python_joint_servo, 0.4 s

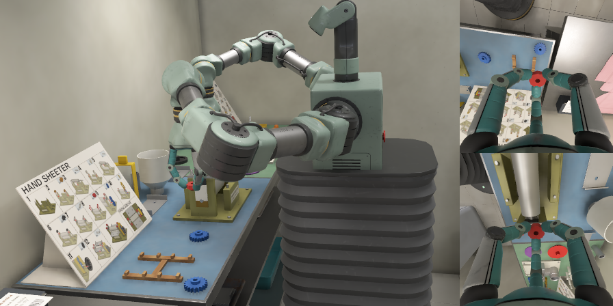R joints 121 39 -119 101 -96 94 -121, 490 -225 215, -2 -1 -100, 83 -56 -1, 22, tips 0 -19 146, 16 9 146, -17 9 146. L joints 104 67 -77 125 -122 137 137, 357 328 266, 0 0 -100, -61 79 0, 22, tips 0 20 146, 14 -8 146, -18 -10 146. Torso joints 388. Base. Camera -51 1418 669, 27 -92 -28, -96 -26 -7
right.servo_j([2.106, 0.689, -2.085, 1.767, -1.678, 1.635, -2.109])
right.gripper.move(0.022)
right.move_thumb(0.000, -0.019, 0.146)
right.move_index(0.016, 0.009, 0.146)
right.move_middle(-0.017, 0.009, 0.146)
left.servo_j([1.816, 1.170, -1.346, 2.173, -2.134, 2.400, 2.386])
left.gripper.move(0.022)
left.move_thumb(0.000, 0.020, 0.146)
left.move_index(0.014, -0.008, 0.146)
left.move_middle(-0.018, -0.010, 0.146)
torso.move(0.388)
base.move(0.000, 0.000, 0.000)

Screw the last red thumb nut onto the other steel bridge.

right.servo_j([2.066, 0.730, -2.120, 1.727, -1.706, 1.603, -2.239])
right.gripper.move(0.007)
right.move_thumb(0.000, -0.007, 0.141)
right.move_index(0.002, -0.001, 0.138)
right.move_middle(-0.002, 0.001, 0.138)
left.servo_j([1.713, 0.829, -1.303, 2.120, -2.151, 2.326, 2.604])
left.gripper.move(0.007)
left.move_thumb(-0.001, 0.007, 0.141)
left.move_index(0.001, -0.002, 0.140)
left.move_middle(-0.002, 0.002, 0.137)
